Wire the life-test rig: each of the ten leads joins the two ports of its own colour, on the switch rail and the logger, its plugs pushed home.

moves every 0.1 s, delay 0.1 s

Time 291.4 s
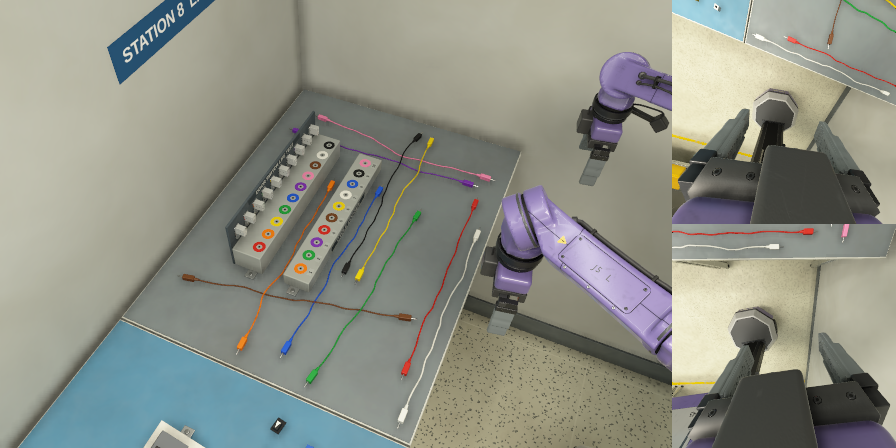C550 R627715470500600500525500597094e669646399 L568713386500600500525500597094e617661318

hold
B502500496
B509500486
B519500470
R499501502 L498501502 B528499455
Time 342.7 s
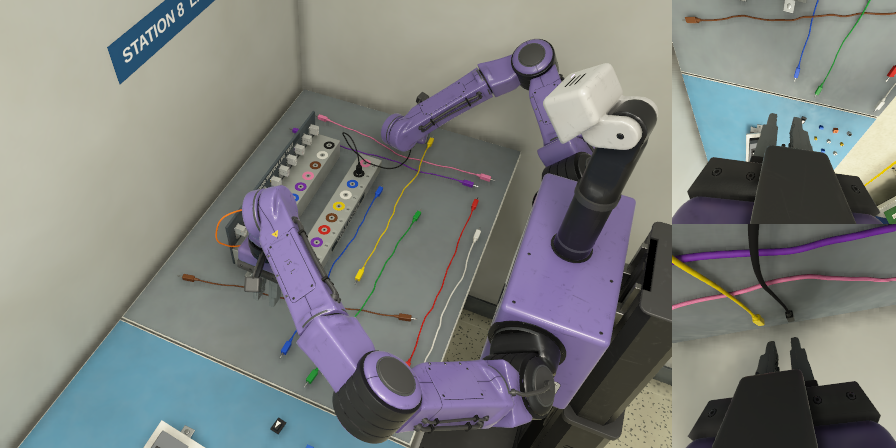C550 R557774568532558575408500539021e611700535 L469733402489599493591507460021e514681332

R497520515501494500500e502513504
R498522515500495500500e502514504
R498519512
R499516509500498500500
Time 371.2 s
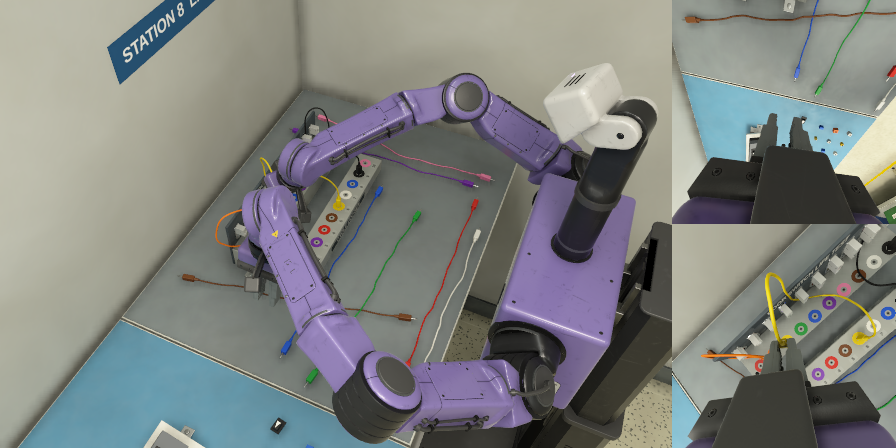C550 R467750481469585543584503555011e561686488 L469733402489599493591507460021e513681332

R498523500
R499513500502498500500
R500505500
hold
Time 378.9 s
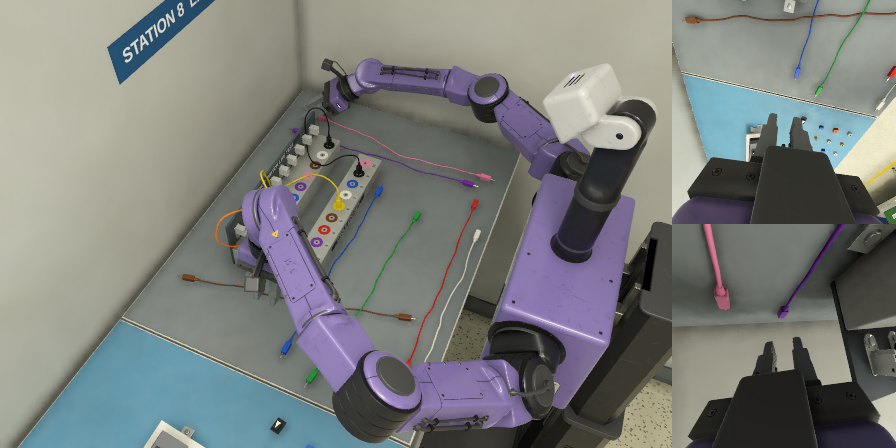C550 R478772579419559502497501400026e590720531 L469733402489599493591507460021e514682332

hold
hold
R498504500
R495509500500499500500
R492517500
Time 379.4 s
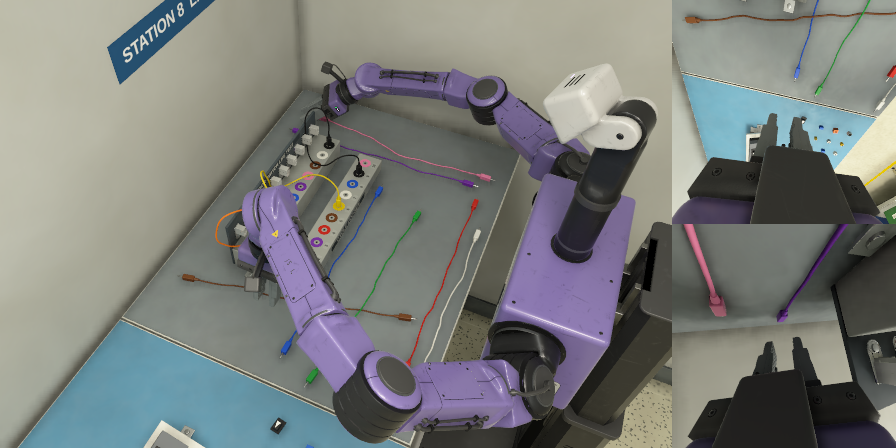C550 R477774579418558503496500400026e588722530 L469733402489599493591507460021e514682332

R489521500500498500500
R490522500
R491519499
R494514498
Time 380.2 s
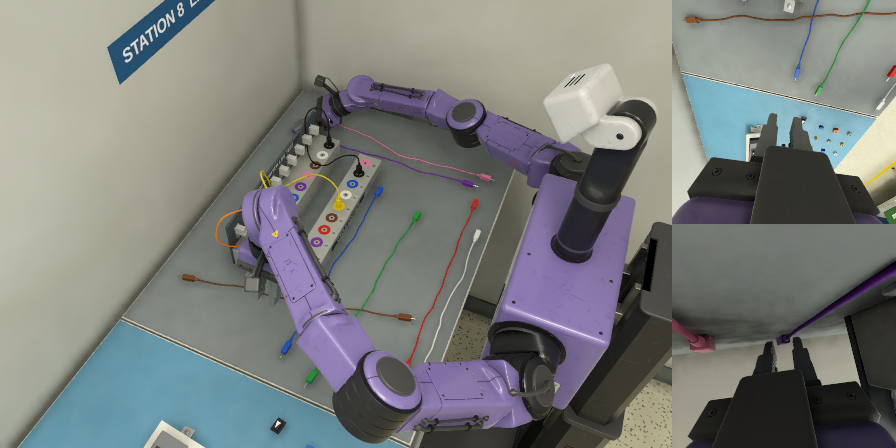C550 R472784578418558501498500400026e578732523 L469733402489599493591507460021e514682332

R500500500500500500474
R500500500
hold
hold
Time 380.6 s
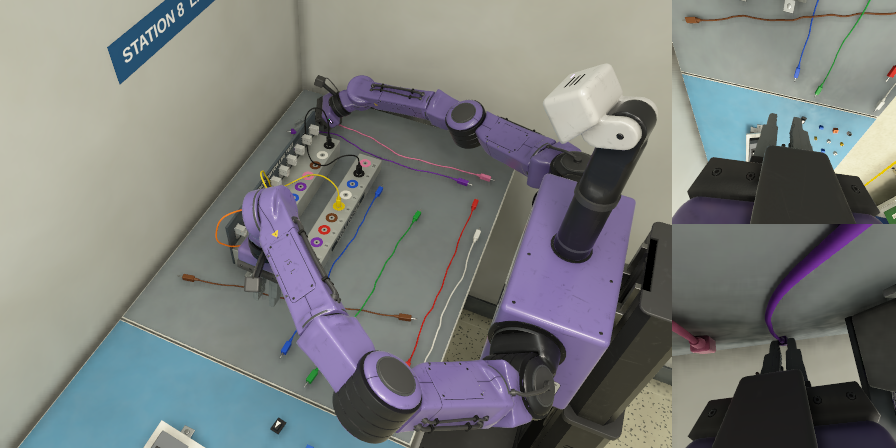C550 R472784578418558501498500400011e578732523 L469733402489599493591507460021e514682332

hold
hold
R501495500502499500500
R503490500503497499500
R506480500506494498500
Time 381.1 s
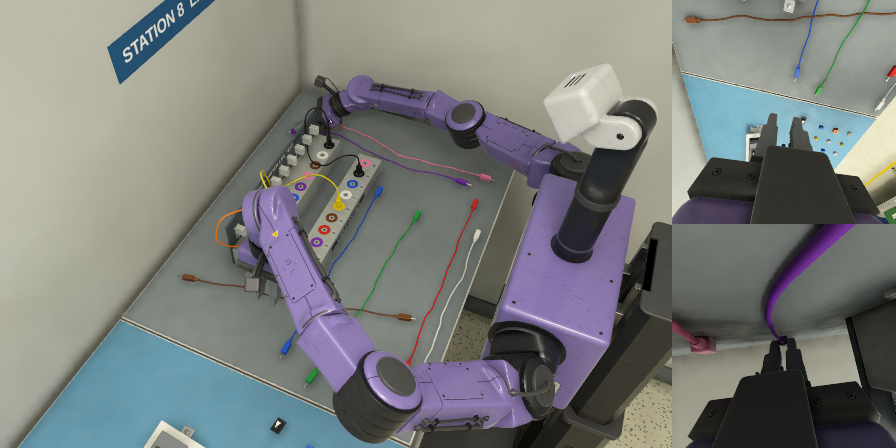C550 R472784578418558501498500400011e578732523 L469733402489599493591507460021e514682332

R508473499509491497500
R510469500511489496500
R509470499511489496500
R507477499509491496500
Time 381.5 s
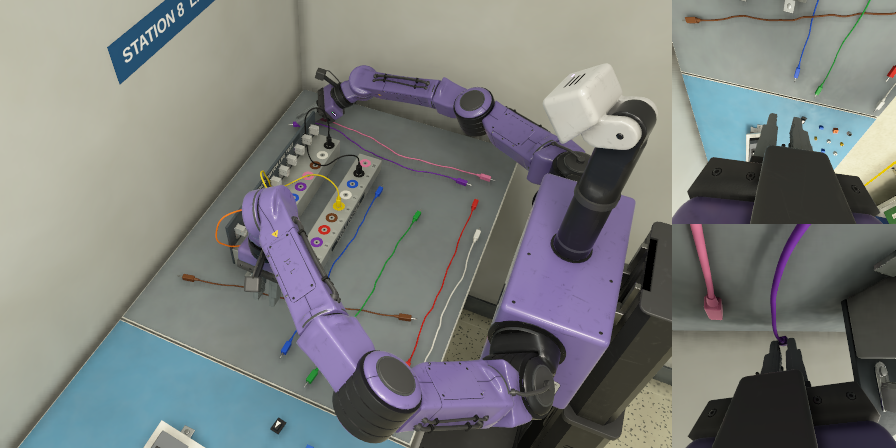C550 R475776579420560500507509401011e583725527 L469733402489599493591507460021e514682332

R505485499506493497500e506492504
R502492499
hold
hold
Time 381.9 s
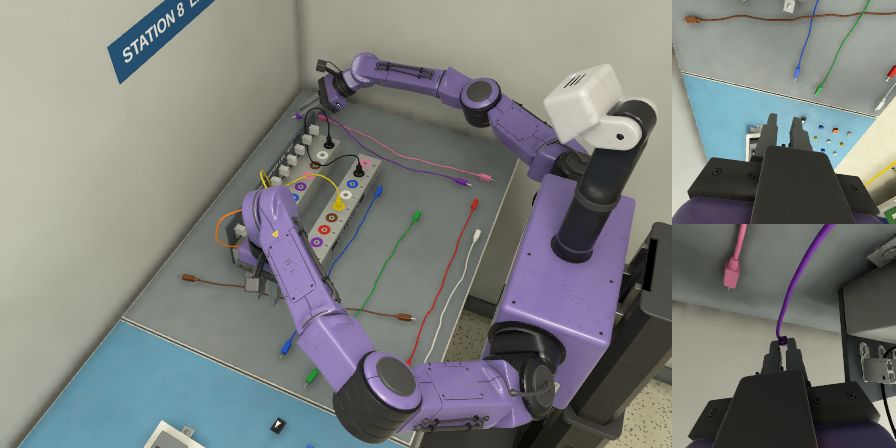C550 R477769578423563498517517403011e585721528 L469733402489599493591507460021e514682332

hold
R502495500502499500500
R503490499503498499500
R506482498506495497500
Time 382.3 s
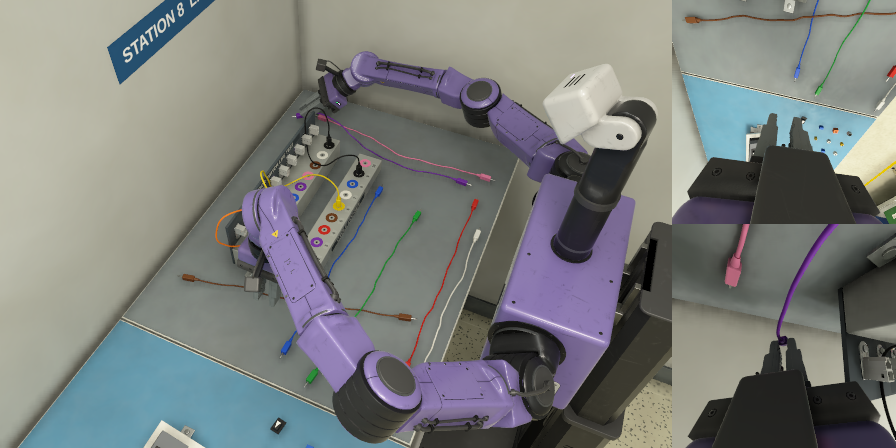C550 R477768578423563498518518403011e585721529 L469733402489599493591507460021e514682332

R507477496508492495500
R507472494512488494500
R507471491514486492500
R506472488515485492500
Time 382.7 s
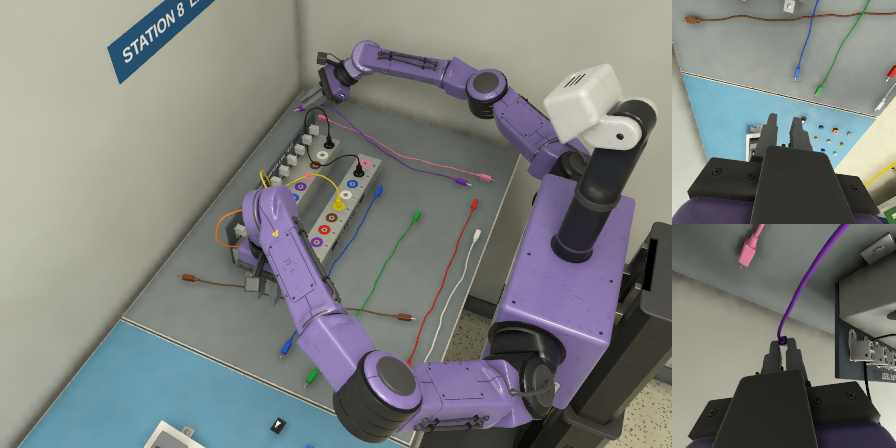C550 R479759577427569497531529409011e587714530 L469733402489599493591507460021e514682332

R506474485515484491500
R505476481516484491500
R504478479516484491500
R503480476516484491500
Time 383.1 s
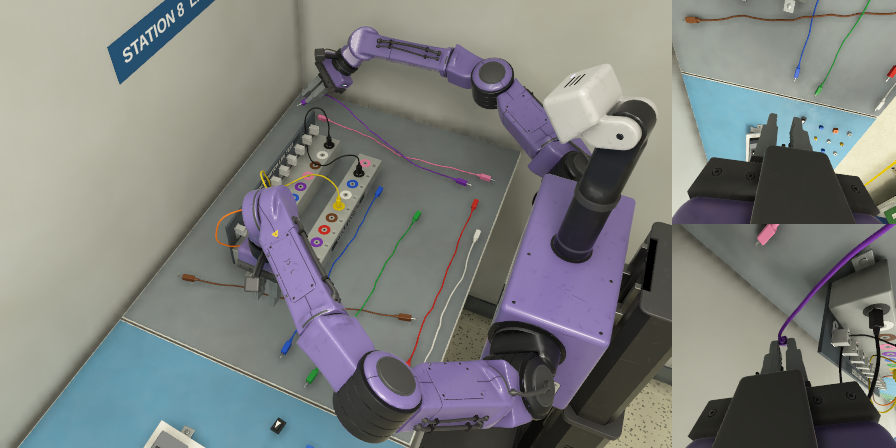C550 R481752572434575498548540422011e588708529 L469733402489599493591507460021e514682332

R502482475516484491500e504483497
R502484473516484491500
R501486473516484491500
R501488472516484491500
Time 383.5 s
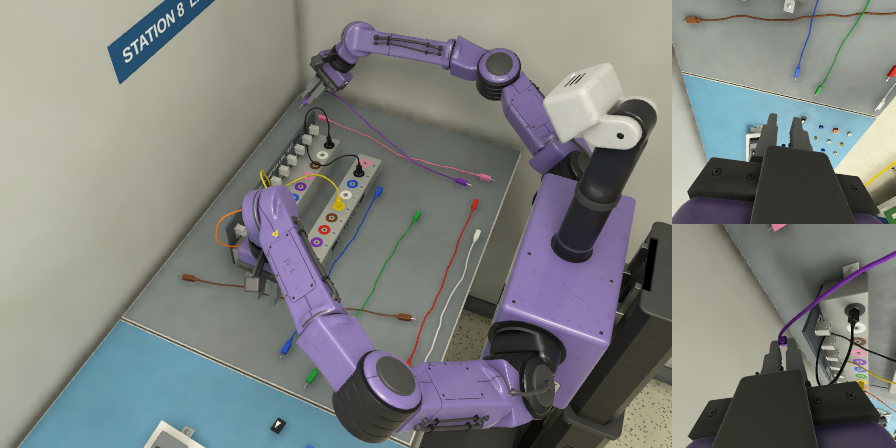C550 R482746563442582501565547441011e590701528 L469733402489599493591507460021e513681332

R500489471516484491500
R499490470516484492500
R499492470516485492500
R499494469515485492500
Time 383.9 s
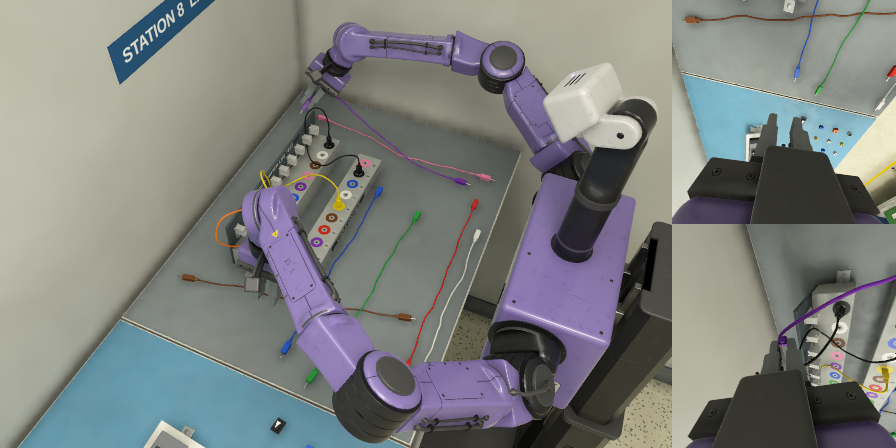C550 R482742553450586508580549464011e590695526 L469733402489599493591507460021e513681332

R499496469516485491500
R499497468516484491500e494489490
R498498468516484491500
R498499468516484491500
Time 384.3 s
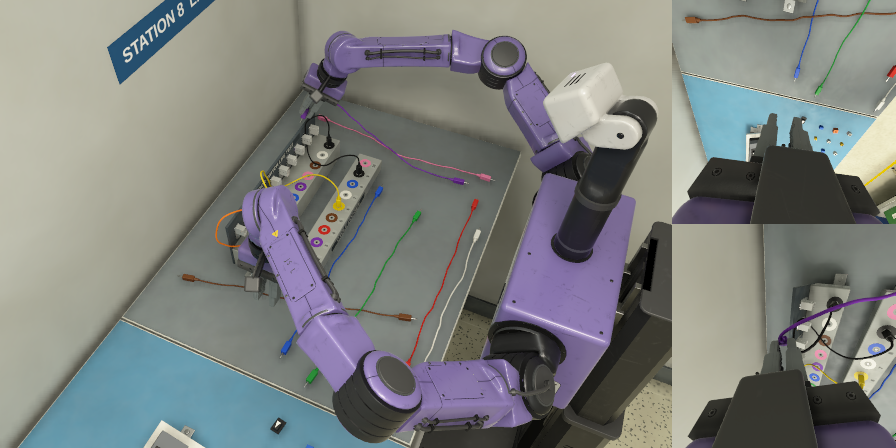C550 R481741543457589516589545489011e588690522 L469733402489599493591507460021e513681332

R498500468516484491500
R498502468516484491500
R498504467515484491500
R498505468515485492500e489492487
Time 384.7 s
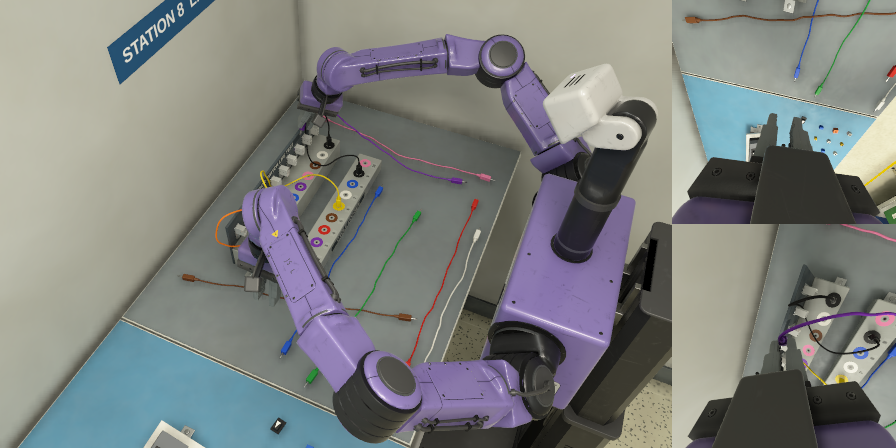C550 R480741530463589526593533517011e584685517 L469733402489599493591507460021e514682332

R498508468516485492500e489493487
R498510469516484492500
R498513470516484491500
R498516471516485491500
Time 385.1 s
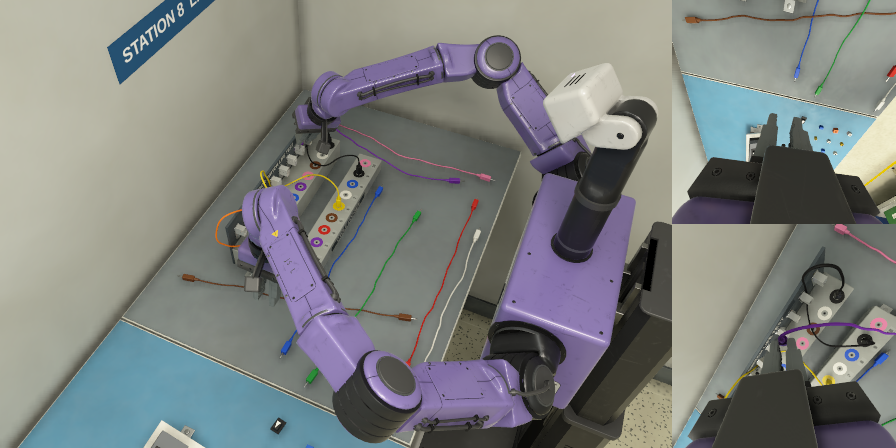C550 R480744519466587536590519540011e580683512 L469733402489599493591507460021e513681332

R498519473515486492500
R499523476513487493500
R499525481510489495500e488505491
R500523487506493496500e490507495
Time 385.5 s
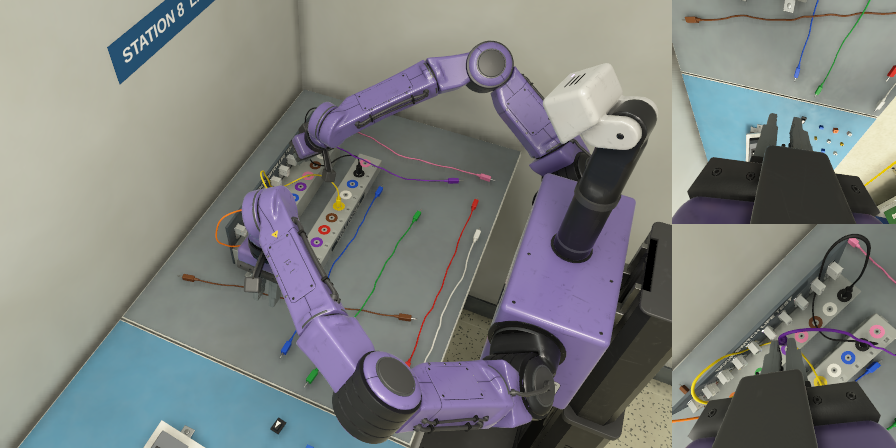C550 R479750511467583545584505554011e576682507 L469733402489599493591507460021e513681332

R500518492503496498500
R500510496
hold
hold
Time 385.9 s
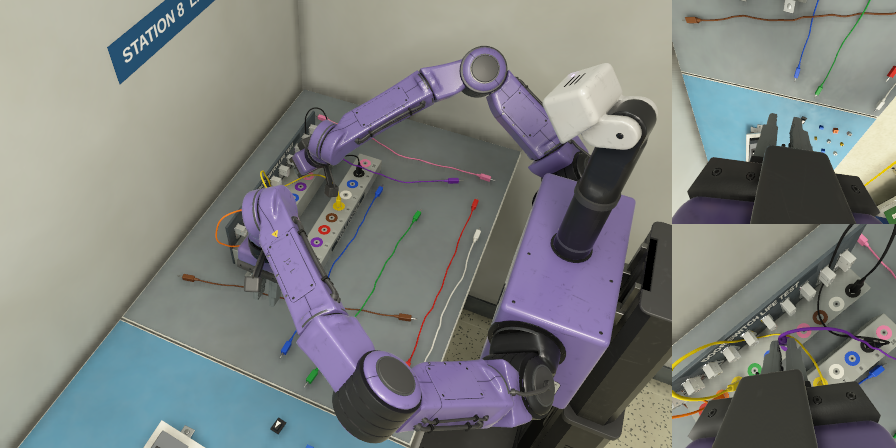C550 R479756509467582546581500558011e574684506 L469733402489599493591507460021e513681332

hold
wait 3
R503504500501501500500
R505509499
R506515499
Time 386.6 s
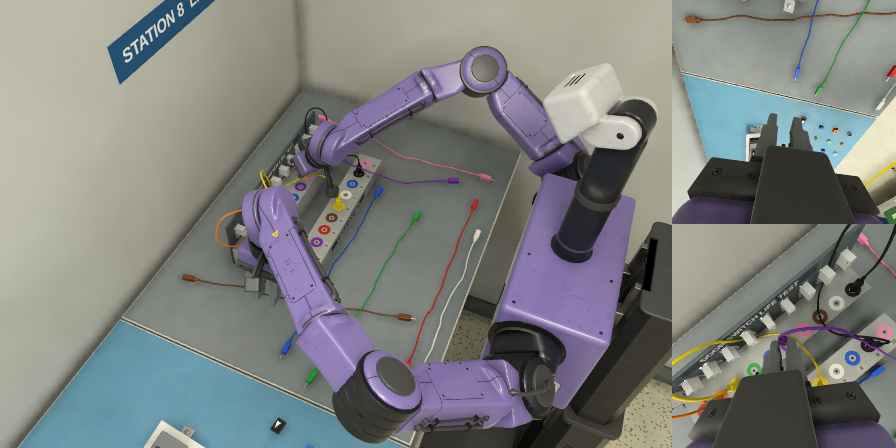C550 R480757509467582547582500558011e574684506 L469733402489599493591507460021e513681332

R504517499501500500500
R503516500
R501513500
R498507500
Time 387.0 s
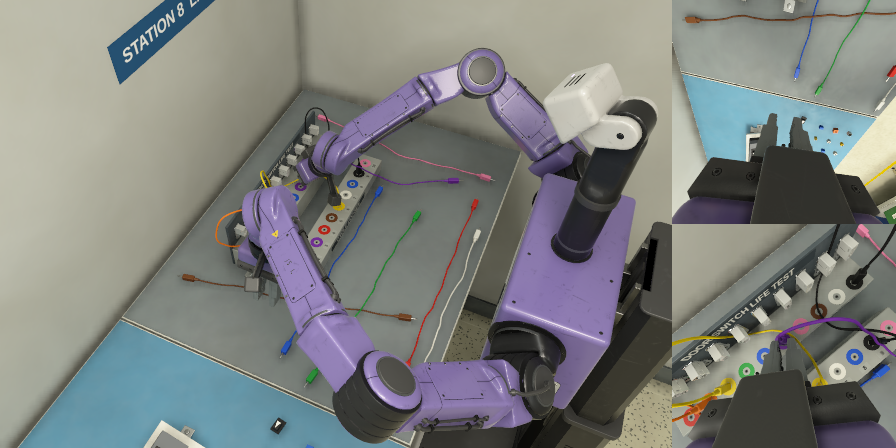C550 R481763508467581548582499557011e573685505 L469733402489599493591507460021e513681332

R496504501
R495501501
R496501501
R497502500
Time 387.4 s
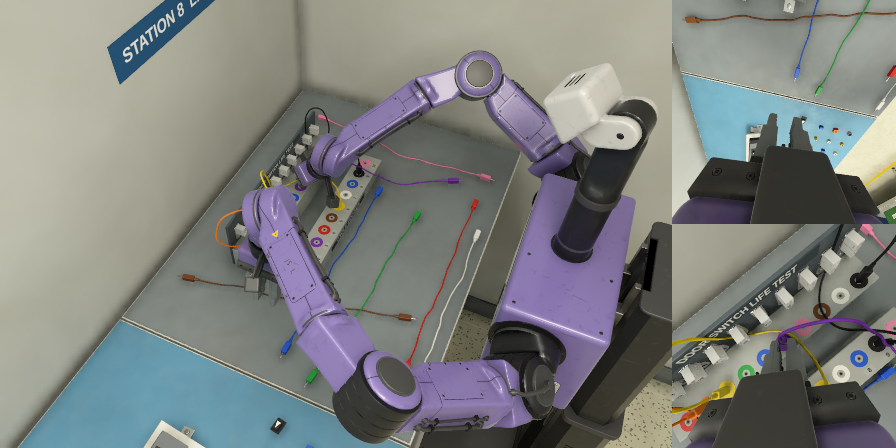C550 R480764509467581548582499557011e572686505 L469733402489599493591507460021e513681332

R499505500e498505502
R500511500e497507503
R500516501
R500518500
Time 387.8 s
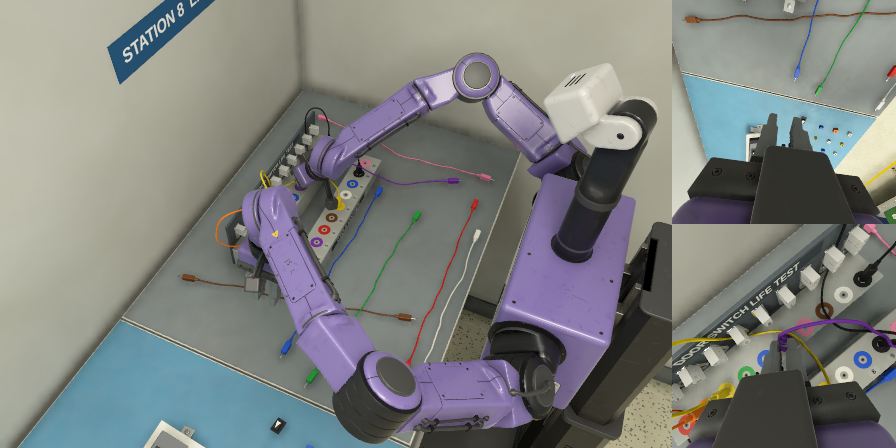C550 R479767509467581548582500558011e570688505 L469732402489599493591507460021e513681332

R500519500
hold
hold
R500509501
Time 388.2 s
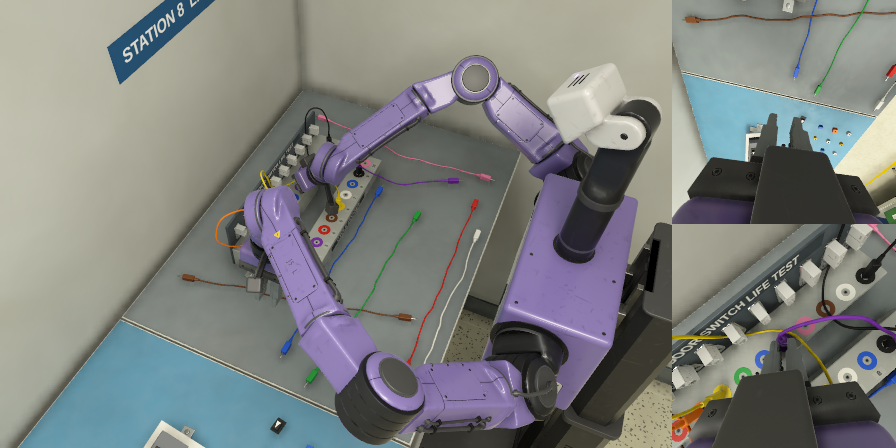C550 R479768509465580550582500557011e569688505 L469732402489599493591508460021e513681332

R500505501
R500501501
R500498501
R500497500
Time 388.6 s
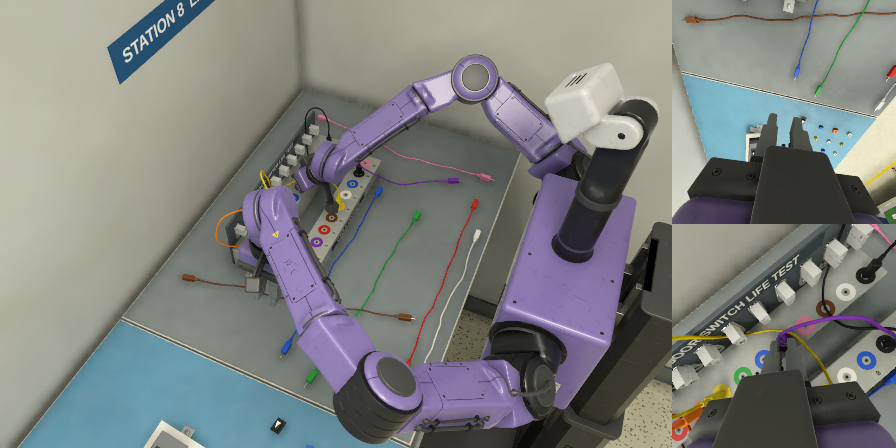C550 R479768509466581548582500558011e570688505 L469733402489599493591507460021e513681332

hold
hold
hold
R500497500500500500510
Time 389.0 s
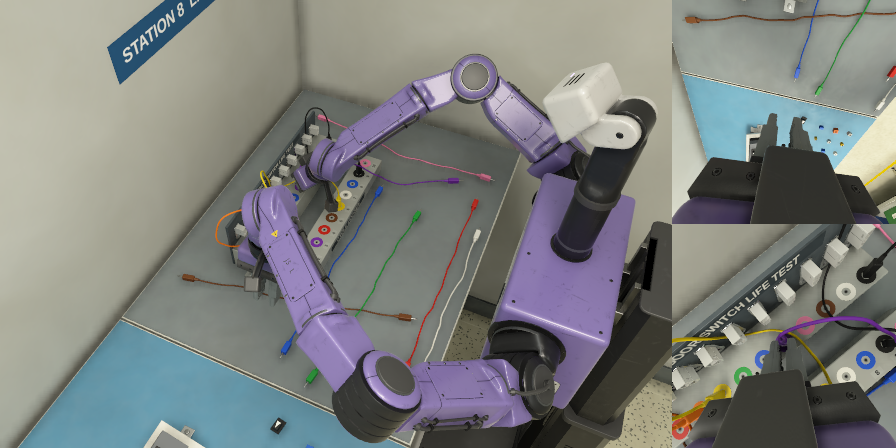C550 R479768509467582547582499558011e570688505 L469733402489599493591507460021e513681332

hold
R501500500500500500500
R500501500
hold
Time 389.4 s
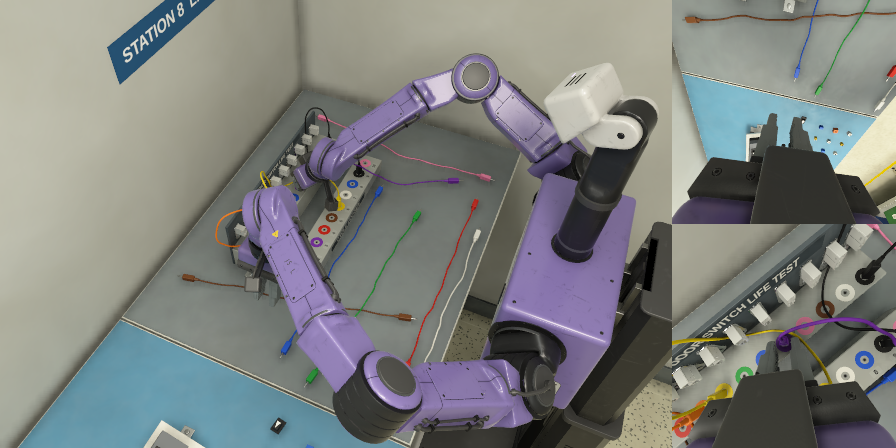C550 R479767509467582547582500558021e570687505 L469733402489599493591507460021e513681332

hold
hold
R502495499
R505488498500499500500e506495503
R510477498500497499500e514489507
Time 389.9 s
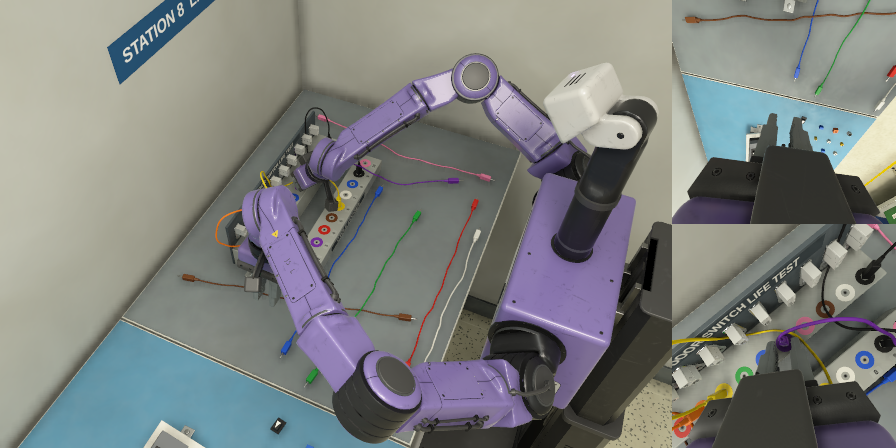C550 R479767509467582547582500558021e570687505 L469733402489599493591507460021e513681332

R515469498499494498500e521485511
R522463498499490496500e530482516
R528463499498486494500e536484521
R533466501498483492500e541488525
